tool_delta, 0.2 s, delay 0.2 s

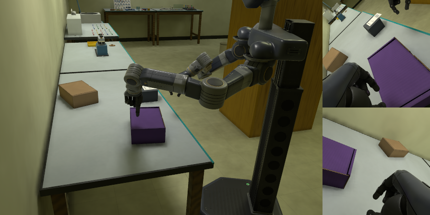R 89 548 1400, -17 98 -12, -97 -14 20, 12, tips 15 28 124, 15 66 126, 6 44 75, -10 40 66, -21 39 59. L -95 524 1109, 0 100 0, 13 0 -99, 12, tips 15 -27 124, 16 -66 125, 6 -43 74, -10 -41 66, -21 -39 60. Base. Camera 677, 1 41 91, 100 -2 0

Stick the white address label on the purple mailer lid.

R501503502500500500500t500500500i500501499m500500500r500500500l500500500 L496500503500500500501t500500500i500500500m500500500r500500500l500500500 B501501500
